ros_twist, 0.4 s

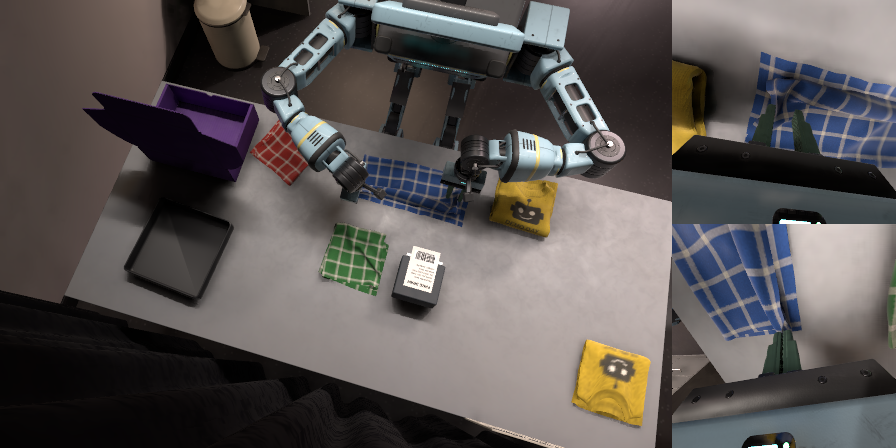R 519 -138 834, -24 0 -97, 97 0 -24, 1. L 472 148 842, 18 -1 -98, -2 -100 0, 25. Base. Camera 1026 4 2142, -28 -12 -95, -28 96 -4

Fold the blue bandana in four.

right_twist: {linear: {x: 0.000, y: 0.000, z: 0.000}, angular: {x: 0.00, y: 0.00, z: 0.00}}
right_gripper: {position: 0.000}
left_twist: {linear: {x: -0.005, y: 0.029, z: 0.025}, angular: {x: -0.25, y: 0.09, z: 0.16}}
left_gripper: {position: 0.041}
cmd_vel: {linear: {x: 0.000, y: 0.000}, angular: {z: 0.000}}
